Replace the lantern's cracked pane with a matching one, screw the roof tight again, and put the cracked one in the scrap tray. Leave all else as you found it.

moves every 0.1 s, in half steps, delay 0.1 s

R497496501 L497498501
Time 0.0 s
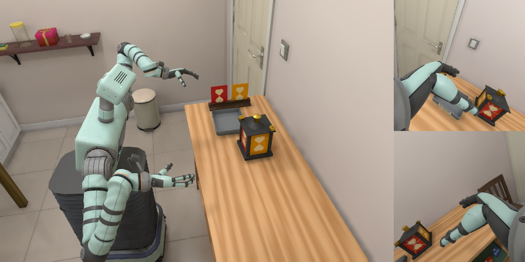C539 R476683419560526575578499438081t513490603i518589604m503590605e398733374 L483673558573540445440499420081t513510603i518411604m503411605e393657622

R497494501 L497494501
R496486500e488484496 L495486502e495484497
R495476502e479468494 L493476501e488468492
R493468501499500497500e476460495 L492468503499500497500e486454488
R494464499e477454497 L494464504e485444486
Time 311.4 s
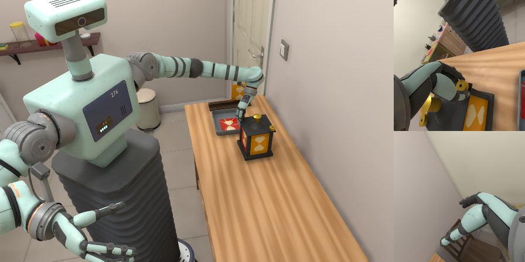C539 R464608317590526535537499407081t513490603i518589604m503590605e353635324 L543709526499600500552500586021t513478604i520444605m505444605e488651548

hold
Lt499488496
hold
Lt500491498i499505499m501504499
Lt501497500i500501500m500501500
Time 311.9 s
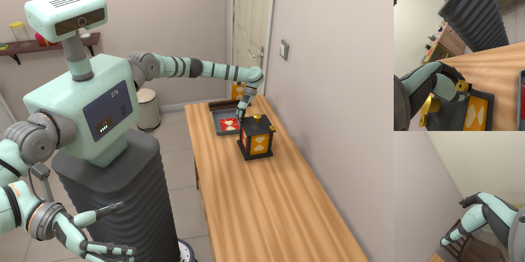C539 R464608317590526535537499407081t513490603i518589604m503590605e353635324 L543709526499600500552500586021t512478604i520445605m505444605e487651548

Lt501500500i500499500m500499500
Lt501501500i500498500
Lt501501500i500498500m500498500
Lt501502500i500497500m500497500
Lt501504500i500496500m500495500
Lm500497500
Lt500502500m500498500
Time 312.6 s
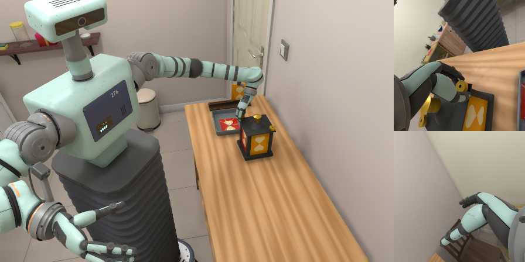C539 R464608317590526535537499407081t513490603i518589604m503590605e353635324 L543709526499600500552500586029t513482604i520440605m505440605e487651548

Li500499500m500499500
L497496501500492500500i500499500
L497496501501458498500
L498498499501422498500
L497498501498404499500e424512545
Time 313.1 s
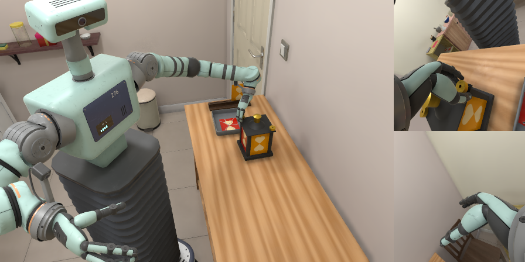C539 R465608317590526535537499407081t513490603i518589604m503590605e353635324 L543709526499600501532499595033t513484604i520438605m505438605e484651551

L497496501498400499500
L497496501499400497500t499500500
L498496499499402497500
L500496500501406498500
L500496500501410498500e457482523
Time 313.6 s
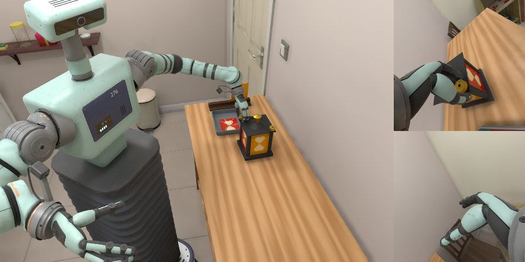C539 R464607318590526535537499407081t513490603i518589604m503590605e353635324 L542709527499600501442499582034t513484604i520438605m505438605e464651562

L499496497498420499500
L499498497498430499500e476508504
L501498498499430497500
L500496500499424497500e480556477
L500496500501416498500
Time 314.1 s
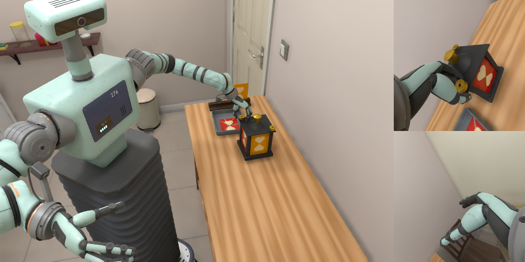C539 R464607317590526535537499407081t513490603i518589604m503590605e353635324 L542709526499600500402500522034t512484604i520438605m505438605e455652565

L500498500500408500500
L502498501500404500500
L502498501502400501500
L501496498502400501500e536590395
L501496498502402501500
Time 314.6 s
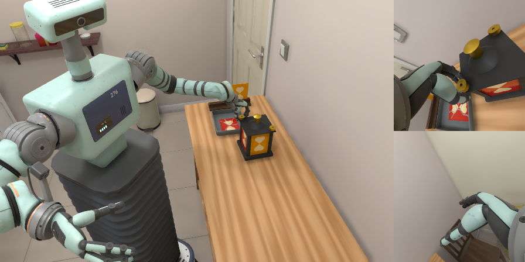C539 R464608317590526535536499407081t513490603i518589604m503590605e353635324 L542709526500600498422499437034t512484604i520438605m505438605e457672550

L500498500502402501500
L500500500504406502500
L497500496503430504500
L497500496503456504500
L498500499502480501500
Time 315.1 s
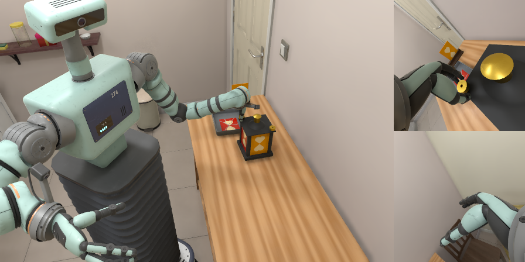C539 R464608317590526535536499407081t513490603i518589604m503590605e353635324 L543709526501600499490499400034t512484604i520438605m505438605e469689515

L497500501500494500500
hold
L499498502
hold
hold
L500498500
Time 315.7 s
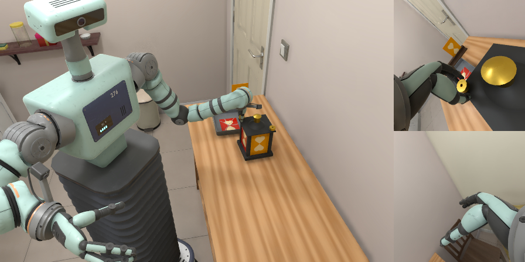C539 R464608317590526535536499407081t513490603i518589604m503590605e353635324 L542709526501600500496500400034t512484604i520438605m505438605e471689510

hold
hold
Lt500497500i500502500m501502500
Lt500495500i500505500m500505500
hold
Lt500496500i500505500m500505500
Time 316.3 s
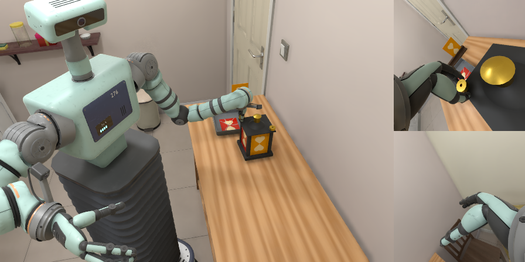C539 R464608317590526535537499407081t513490603i518589604m503590605e353635324 L543709526501600500496500400027t513481604i520441605m505441605e471689510

Lt500501500i500501500m501500500
Lt500497499i500502499m500501499
L500498500t501491498i499504499m500503499
Lt501487497i499506498m500505498
L499496502500506500500t501489498
L501496503500534500500t501489497i499508498m500506498
L501496503500562500500
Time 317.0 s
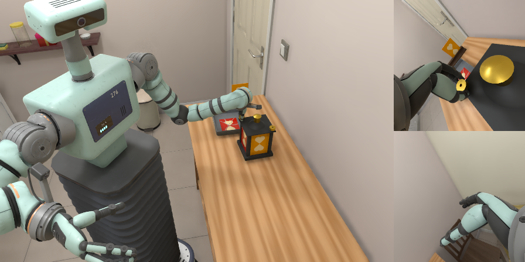C539 R464608317590526535537499407081t513490603i518589604m503590605e353635324 L543709526500600500490500400022t512477604i520442605m506443605e471689510

L500496504500580500500i499507499
L499498502500588500500t502489497e457442641
L499498502499596502500
L500498500497602501500
L500498500497604501500
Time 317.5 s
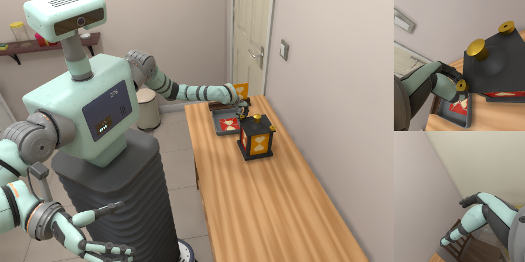C539 R464607318590526535537499407081t513490603i518589604m503590605e353635324 L543709526500600501421500438021t513478604i520443605m505444604e460677543

L498498499497604501500
L498498499497600501500
L498498499497594501500
L499498497498586499500e520426532
L498498499498578499500e525446517
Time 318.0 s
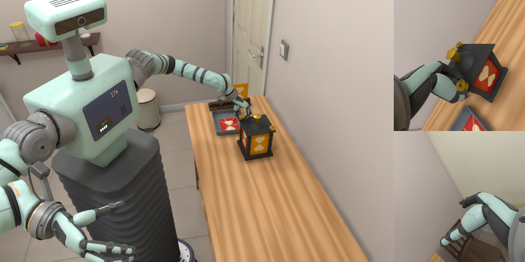C539 R464607318590526535537499407081t513490603i518589604m503590605e353635324 L543709526499600500404499527021t512477604i520443605m505444605e456653564

L500496500498574499500
L500498500500574500500e527500491
L500498500500582500500
L498498499499594502500
L498498499499600502500
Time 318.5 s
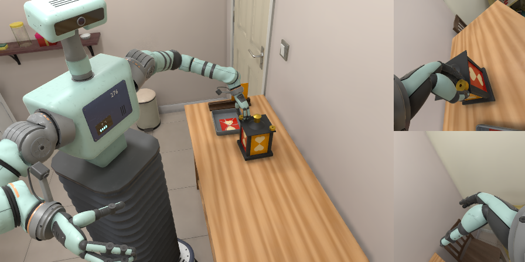C539 R464607317590526535537499407081t513490603i518589604m503590605e353635324 L543709526500600500448500586021t512477604i520443605m505444604e463647564

L500498500500602500500
L498498499500604500500
L498496499500600500500
L497496501502574501500
L497496501502544501500
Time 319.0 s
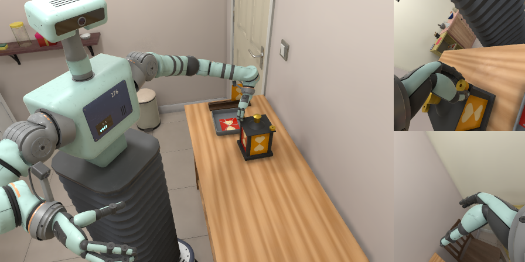C539 R464608317590526535536499407081t513490603i518589604m503590605e353635324 L543709526500600499539501592021t513478604i520443605m505444604e483650552

L497498501502520501500
hold
hold
hold
Lt500491498i500505499m500504499
Lt500497500i500502500m500501500
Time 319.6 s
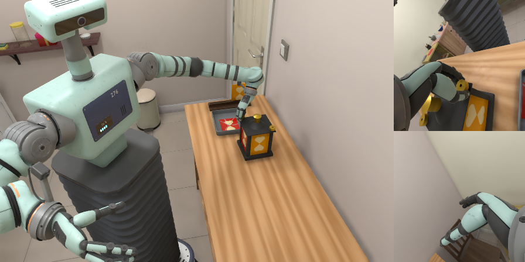C539 R464608317590526535536499407081t513490603i518589604m503590605e353635324 L543709526500600500551500586021t513478604i520443605m505444604e488650548

Lt500501500i500499500m500499500
Lt500501500i499499500m500499500
Lt500502500i500498500m500498500
Lt500502500i500497500m500497500
Lt500503500i500496500m500496500
hold
Lt500502500m500498500
hold
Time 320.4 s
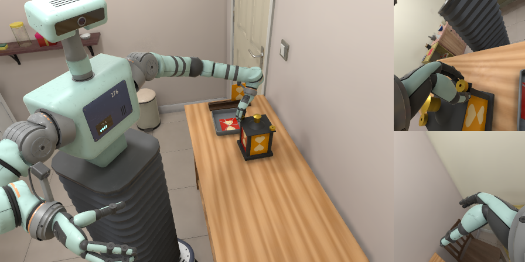C539 R464608317590526535537499407081t513490603i518589604m503590605e353635324 L543709526500600500551500586031t513482604i520438606m505439605e488650548

L498496499500494500500t500501500m500499500
L498496499500458500500t500501500
L497496501501420498500
L496496503501404498500
L496496503498400499500
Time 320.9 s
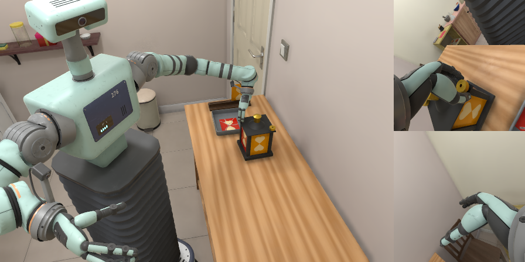C539 R465608317590526535537499407081t513490603i518589604m503590605e353635324 L543709526499600501513499599033t512483604i520438606m505438605e481650554

L497496501499398497500
L498496499501400498500e429486539
L501496498499406497500
L501498498499414497500
L499496497498426499500e481472515
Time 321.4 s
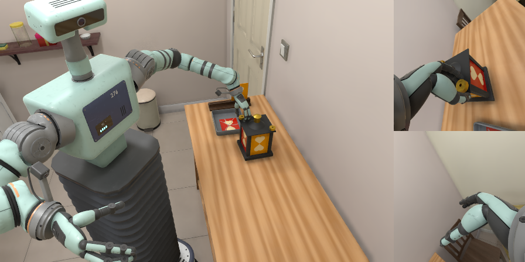C539 R464608318590526535537499407081t513490603i518589604m503590605e353635324 L543709527499600501428499570033t512483604i520438606m505438605e463646565

L499498497498434499500
L498498499500432500500e478532496
L500496500501428498500
L502496501501416498500
L500496500501406498500
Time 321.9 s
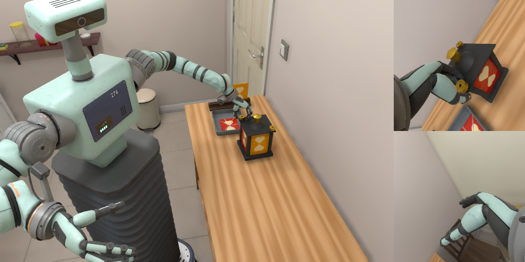C539 R464608318590526535537499407081t513490603i518589604m503590605e353635324 L543709526499600500400499509033t512483604i520438606m505438605e457649565

L500498500501402498500e510588443
L502498501501400498500
L501496498502398501500
L501498498502398501500
L502498501502400501500
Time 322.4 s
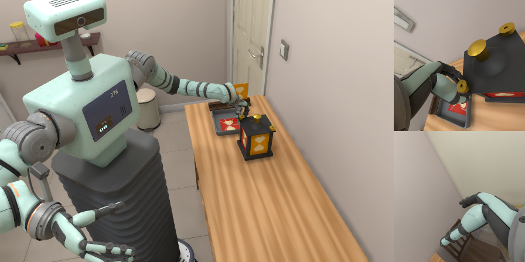C539 R464608317590526535536499407081t513490603i518589604m503590605e353635324 L543709526501600499435500424033t512483604i520438606m505438605e461672548

L500498500502406501500
L497498496503430504500e536550359
L498500495503456504500
L497502496501478503500
hold
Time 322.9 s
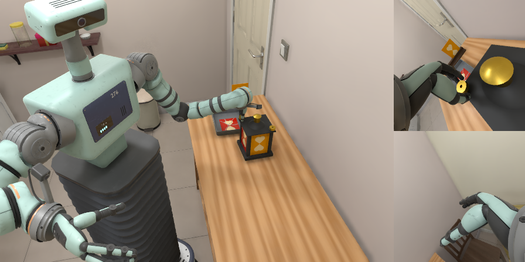C539 R464608317590526535536499407081t513490603i518589604m503590605e353635324 L543709526500600500495500400033t512484604i520438606m505438605e471688515

hold
hold
L499498502
hold
Lt500496500i500506499m500504500
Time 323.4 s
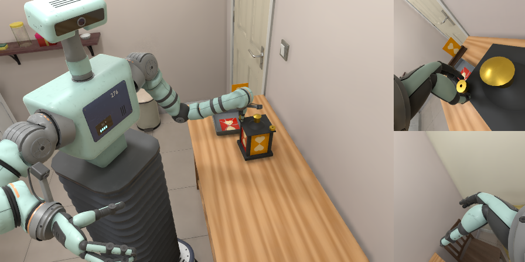C539 R464608317590526535536499407081t513490603i518589604m503590605e353635324 L543709526500600500496500400033t512484604i520438606m505438605e472688513

Li500506499
Lt500496500i500505500m500504500
Lt500496500i500501500m500504500
Li500499500
Lt500498500i500501500m500501500
Lt501494499i500503500m500502499
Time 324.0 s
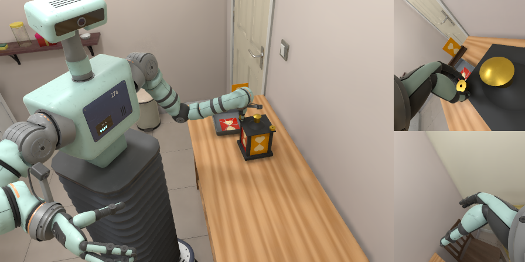C539 R464608317590526535537499407081t513490603i518589604m503590605e353635324 L543709526500600500496500400024t513479604i520442605m505443605e472688513

Lt501492498i499505499m500503499
L499498502500518500500e487502513
L499498502501548498500t501491498i499506499m500506499
L499496502501572498500t500492498i500505499
L498498504500586500500t501491498i500505499
L498498504497594501500t501489498i499506499m500506498
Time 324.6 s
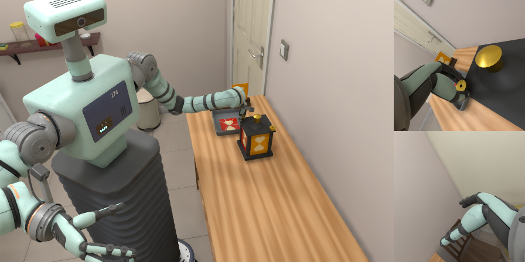C539 R464608317590526535537499407081t513490603i518589604m503590605e353635324 L543709526501600501457501410022t513478604i520444605m506444605e466686526

L499498502496602503500t501487497
L500500500497606501500
L500500500497608501500
L499498502497604501500t500489497
L497500501497598501500
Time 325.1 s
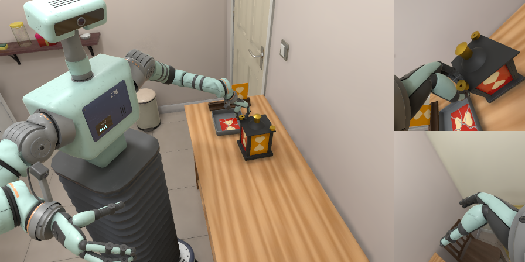C539 R464607317590526535537499407081t513490603i518589604m503590605e353635324 L543709526499600501401499486021t513477604i520444606m506444605e456663558

L498500499498588499500t500490497
L500498500498576499500t500491498e523438520
L499498502499568502500
L499500502499566502500t501488497e524488496
L499500502499574502500
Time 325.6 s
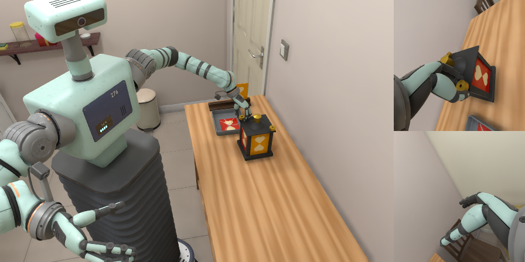C539 R464608317590526535537499407081t513490603i518589604m503590605e353635324 L543709526500600501419499558021t512478604i520444606m506443605e460644567

L499498502498588499500
L499500502497598501500
L500500500499602502500
L500498500500606500500t501490497
L499498502500606500500
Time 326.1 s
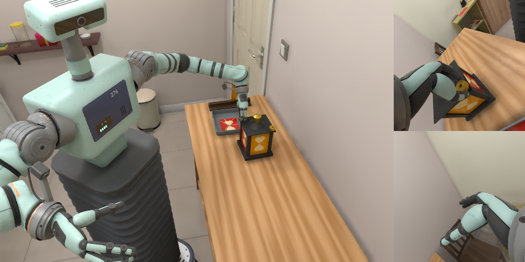C539 R464608318590526535537499407081t513490603i518589604m503590605e353635324 L543709526500600499493501600021t512477604i520444606m506443605e472649559

L499498502502590501500
L500498500503560499500t502488497
L499498502503532499500m499507497
L496498503502512501500i499507498
Lt500490498i500506498m500505498
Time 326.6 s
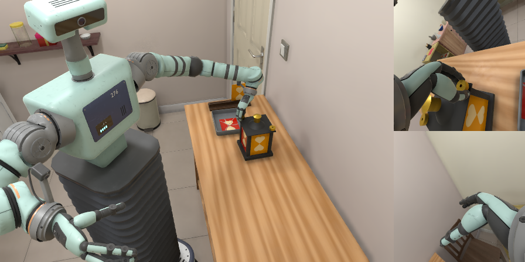C539 R464608317590526535537499407081t513490603i518589604m503590605e353635324 L543709526500600500552500586021t513478604i520444606m505444605e487650549

L499498502
Lt500488497
Lm500506498
Lt500494499i499503499m500503499
Lt501500500i499500500m500501500
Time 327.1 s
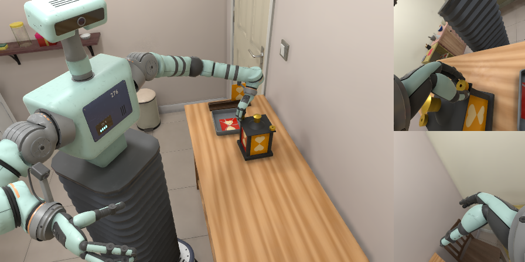C539 R464608317590526535537499407081t513490603i518589604m503590605e353635324 L543709526500600500552500586022t513478604i520443605m505443605e488650548

Lt500501500i500499500m500499500
Lt500502500i500499500m500499500
Lt500502500i500498500m500498500
Lt500503500i500497500m500497500
Lt500504500i500496500m500496500
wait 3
L498496499500478500500
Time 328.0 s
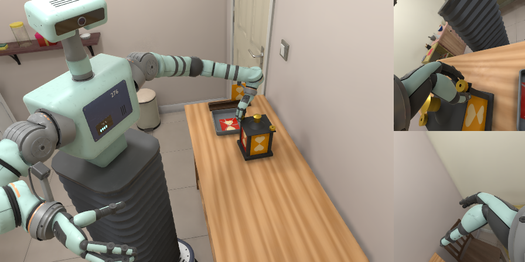C539 R464608317590526535537499407081t513490603i518589604m503590605e353635324 L543709526500600500552500586033t513483604i520438605m505438605e488650548

L498496499500438500500
L497498501500412500500
L496496503501402498500
L496496503501400498500
L497496501499402497500
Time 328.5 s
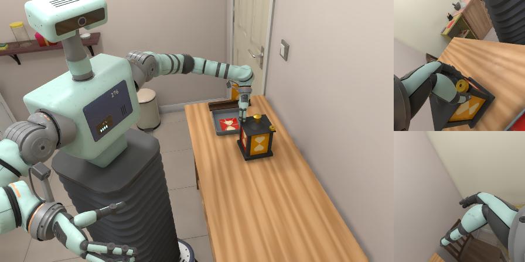C539 R464608317590526535537499407081t513490603i518589604m503590605e353635324 L543709526499600501495499600033t513483604i520438605m505438605e475649558

L498496499499406497500e438482534
L501496498499410497500
L501496498499420497500
L499496497498432499500e487472513
L497498496498438499500e483508503
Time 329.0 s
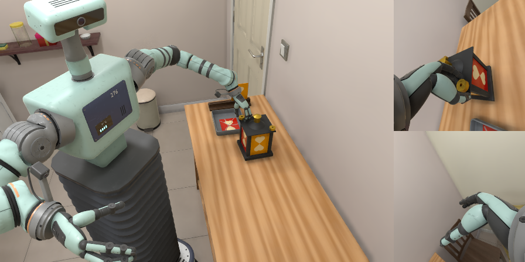C539 R464607317590526535537499407081t513490603i518589604m503590605e353635324 L543709527500600501421499561033t513483604i520438605m505438605e462641567

L498500499500436500500
L502498501500428500500
L502496501501416498500e484582470
L500496500501408498500
L500496500501404498500
